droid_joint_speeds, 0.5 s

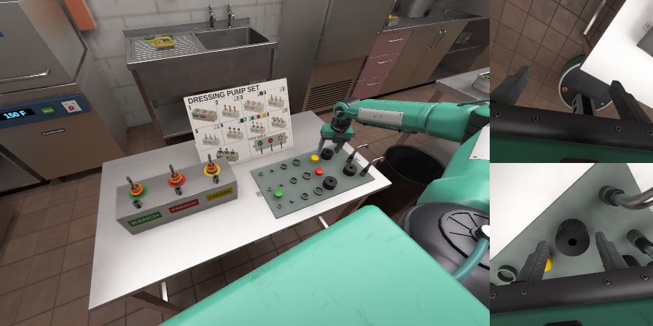R joints 79 80 -103 82 -89 66 -143, 504 -649 44, 1 0 -100, -57 -82 0, 65. L joints 95 78 -85 122 96 -98 60, 449 391 276, 0 0 -100, 26 -97 0, 110. Torso joints 670. Base. Head -27 48. Camera 124 -37 651, 59 -30 -75, -46 -89 0

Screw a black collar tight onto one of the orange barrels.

[-0.07, -0.03, -0.02, -0.04, 0.01, -0.08, -0.01, 0.41, 0.00, 0.00, 0.00, 0.00, 0.00, 0.00, 0.00, 0.00, 0.000, 0.000, 0.000, 0.000, 0.00, 0.00]
